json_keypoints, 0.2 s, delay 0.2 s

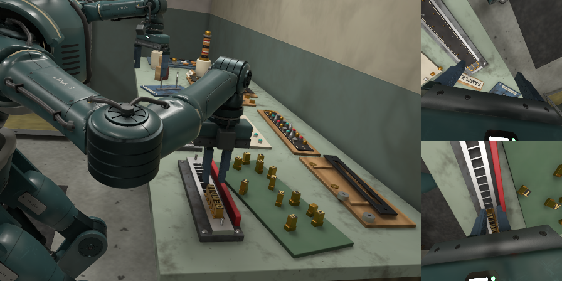R 429 -236 860, 0 -1 -100, 100 2 0, 22. L 329 399 934, -1 0 -100, -70 71 0, 110. Base. Camera 237 -886 1201, 24 90 -36, 97 -20 14
{"right": {"points": [429.4, -235.4, 980.1, 407.7, -236.5, 860.2, 450.0, -235.6, 860.0]}, "left": {"points": [329.5, 399.4, 1054.0, 283.1, 445.6, 934.2, 374.1, 352.8, 933.7]}, "base": [0.0, 0.0, 0.000]}

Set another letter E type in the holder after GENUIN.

{"right": {"points": [489.4, -156.2, 989.2, 467.5, -158.6, 869.4, 509.6, -155.0, 869.1]}, "left": {"points": [329.6, 399.6, 1053.8, 283.2, 445.7, 934.1, 374.2, 352.9, 933.6]}, "base": [-0.2, 0.0, 0.000]}
